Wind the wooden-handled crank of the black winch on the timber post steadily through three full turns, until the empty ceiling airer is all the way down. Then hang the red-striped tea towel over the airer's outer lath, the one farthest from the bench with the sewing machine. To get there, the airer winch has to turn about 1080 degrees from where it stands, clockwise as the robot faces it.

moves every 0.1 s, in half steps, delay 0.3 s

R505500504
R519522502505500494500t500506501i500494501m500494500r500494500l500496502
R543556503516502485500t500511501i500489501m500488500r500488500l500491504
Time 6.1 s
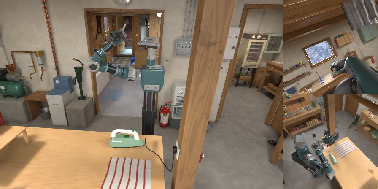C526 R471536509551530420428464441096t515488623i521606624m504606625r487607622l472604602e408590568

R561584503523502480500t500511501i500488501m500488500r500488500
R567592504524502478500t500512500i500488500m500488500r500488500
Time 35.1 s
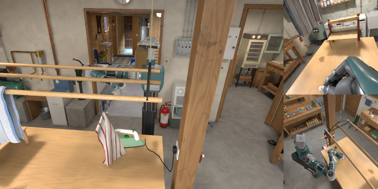C526 R439646485495562421400500506000t514539624i521548625m504549624r488547622l472549609e403606570

R446420561490500502500
R446420565490500502500
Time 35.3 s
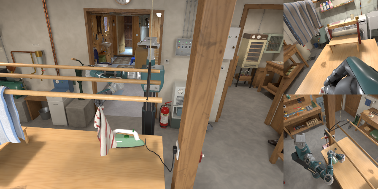C526 R431637490495556417400500506000t514539624i521548625m504549624r488547622l472549609e399610581

R449420569e505568578
R449418569493500501500e509570560
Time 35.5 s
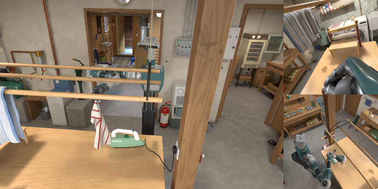C526 R425629495495553415400500506000t514539624i521548625m504549624r488547622l472549609e397615592

R450418567493500501500
R452418563493500501500
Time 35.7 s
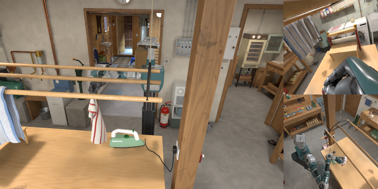C526 R419621502495550414400500506000t514539624i521548625m504549624r488547622l472549609e397621601

R457416557495500502500
R463410544
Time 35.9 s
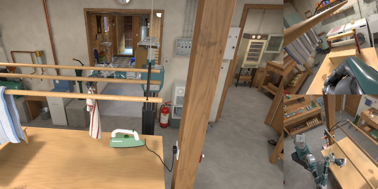C526 R414612509495548413400500506000t514540624i521548625m504549624r488547622l472549609e398628607

R472402531497502501500
R481396515497502501500
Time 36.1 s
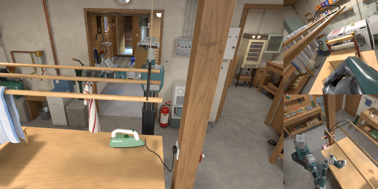C526 R408604516495546411400500506000t514539624i522548625m504549624r488547622l472549609e399632610

R489390504
R497386492497500501500
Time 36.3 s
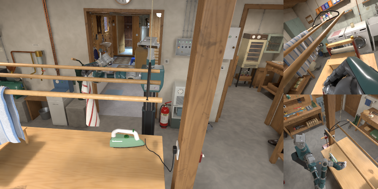C526 R404595521495545411400500506000t514539624i522548625m504549624r488547622l472549609e399632610

R500382487
R503382484
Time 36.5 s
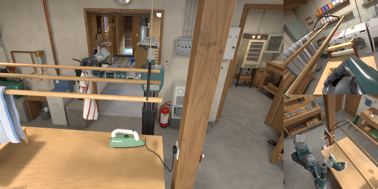C526 R402585523495545411400500506000t514539624i522548625m504549624r488547622l472549609e398626607

R503382484
R503380486
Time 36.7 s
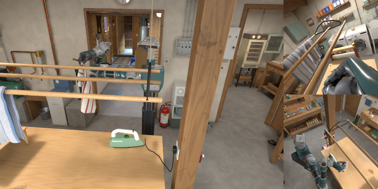C526 R401573522495544410400500506000t514539624i522548625m504549624r488547622l472549609e397618602

R502388487e524418465
R503428493
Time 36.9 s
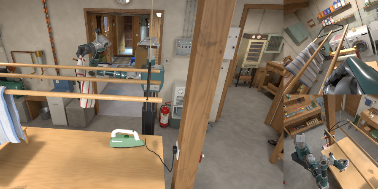C526 R401561521495544410400500506000t514540624i522548625m504549624r488547622l472549609e398609596

hold
R501498503
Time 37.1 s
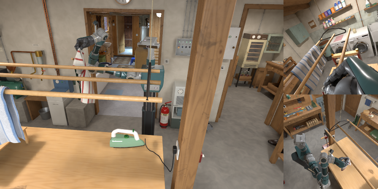C526 R401549519495544410400500506000t514540624i522548625m504549624r488547622l472549609e400599590

R501500503
hold
